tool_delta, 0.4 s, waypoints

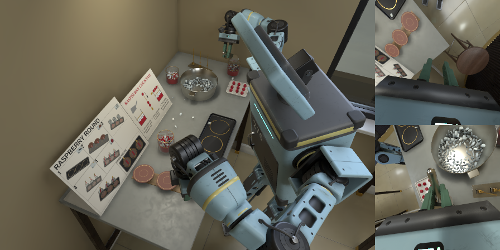R 234 917 1393, -13 86 -50, -84 17 51, 15. L 3 783 437, 0 100 0, 21 0 -98, 27. Base. Camera 1970, 1 74 68, 100 -1 0

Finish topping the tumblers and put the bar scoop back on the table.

R518504539502450512485 L500500500 B500500500
